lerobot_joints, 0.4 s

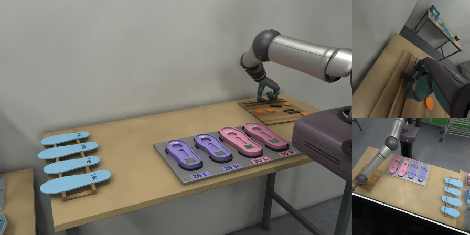R joints -10 86 -54 43 19 63 89, 699 -191 16, 0 0 -100, -14 -99 0, 14, tips 17 27 107, 18 67 108, 6 43 74, -10 40 66, -22 39 59. Torso joints 750. Base. Camera -457 739 555, 85 -35 -40, -38 -92 -1
{"j1.pos": -10.4, "j2.pos": 86.1, "j3.pos": -53.5, "j4.pos": 43.1, "j5.pos": 19.2, "j6.pos": 63.2, "j7.pos": 89.4, "grip.pos": 14, "thumb_x.pos": 17.5, "thumb_y.pos": 26.7, "thumb_z.pos": 106.7, "index_x.pos": 17.5, "index_y.pos": 67.3, "index_z.pos": 107.6, "middle_x.pos": 6.3, "middle_y.pos": 43.3, "middle_z.pos": 74.3, "ring_x.pos": -9.9, "ring_y.pos": 40.0, "ring_z.pos": 66.2, "little_x.pos": -21.6, "little_y.pos": 38.8, "little_z.pos": 59.3, "t1.pos": 749.7, "forward.pos": 0.0, "left.pos": 0.0, "turn_left.pos": 0.0}

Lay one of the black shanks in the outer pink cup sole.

{"j1.pos": -10.3, "j2.pos": 86.4, "j3.pos": -53.4, "j4.pos": 42.9, "j5.pos": 19.2, "j6.pos": 63.0, "j7.pos": 89.6, "grip.pos": 9, "thumb_x.pos": 17.5, "thumb_y.pos": 29.7, "thumb_z.pos": 106.7, "index_x.pos": 17.5, "index_y.pos": 62.3, "index_z.pos": 107.6, "middle_x.pos": 6.3, "middle_y.pos": 43.3, "middle_z.pos": 74.5, "ring_x.pos": -10.0, "ring_y.pos": 40.7, "ring_z.pos": 66.5, "little_x.pos": -21.2, "little_y.pos": 38.9, "little_z.pos": 59.0, "t1.pos": 749.7, "forward.pos": -0.2, "left.pos": 0.0, "turn_left.pos": 0.0}
